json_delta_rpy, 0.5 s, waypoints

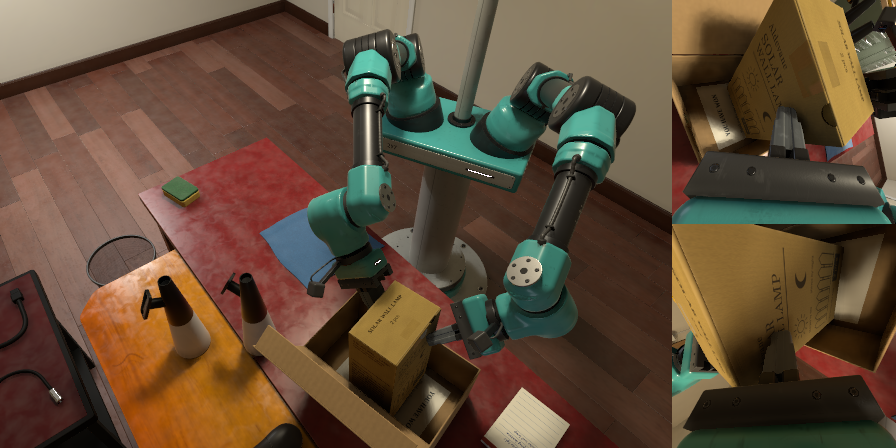R 831 82 202, 26 61 -75, -6 -77 -64, 0. L 848 202 205, 38 -74 -55, -61 -65 45, 0. Camera 1289 241 934, -60 -32 -73, -47 88 -1

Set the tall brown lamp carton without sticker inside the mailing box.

{"right": {"position": {"x": -2.3, "y": -0.9, "z": -2.5}, "rotation": {"roll": 0.7, "pitch": -0.3, "yaw": 0.2}}, "left": {"position": {"x": 1.5, "y": -0.2, "z": -3.9}, "rotation": {"roll": -0.5, "pitch": 0.1, "yaw": -0.7}}}
